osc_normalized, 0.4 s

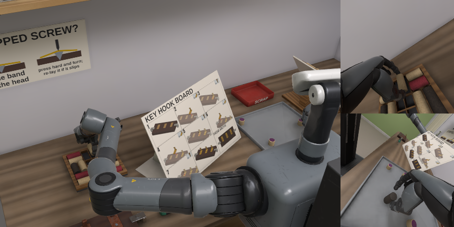R 398 -414 826, -1 0 -100, 14 99 0, 19, tips 16 22 123, 26 71 125, 6 44 74, -13 40 67. L 683 410 813, -1 -1 -100, -99 -17 1, 28, tips 17 -16 124, 26 -76 125, 6 -45 64, -14 -43 57. Base. Camera -441 627 1793, 72 -35 -60, -43 -90 1

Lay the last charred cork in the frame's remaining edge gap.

[0.003, -0.002, -0.070, 0.000, 0.000, 0.000, 0.82, 0.002, 0.051, 0.005, -0.004, -0.051, 0.001, 0.000, 0.000, 0.000, 0.000, 0.000, 0.000, 0.002, -0.004, -0.071, 0.000, 0.000, 0.000, 0.73, -0.006, 0.051, 0.007, 0.006, -0.043, 0.010, 0.000, 0.000, 0.000, 0.000, 0.000, 0.000, 0.000, 0.000, 0.000]
